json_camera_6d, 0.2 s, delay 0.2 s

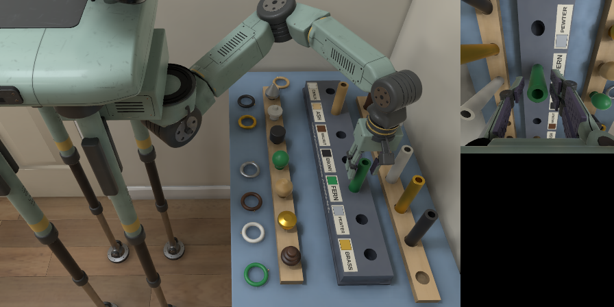R 316 35 959, 0 63 78, -100 1 -1, 45. Base. Camera 901, 0 -62 -78
{"arm": {"position": [0.316, 0.035, 0.959], "rotation": [0.017, 0.780, -0.625, -1.000, 0.013, -0.010], "gripper": 0.045}, "base": [0.000, 0.000, 0.000]}

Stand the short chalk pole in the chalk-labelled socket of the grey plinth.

{"arm": {"position": [0.321, 0.000, 0.920], "rotation": [0.016, 0.780, -0.625, -1.000, 0.012, -0.011], "gripper": 0.045}, "base": [0.000, 0.000, 0.000]}
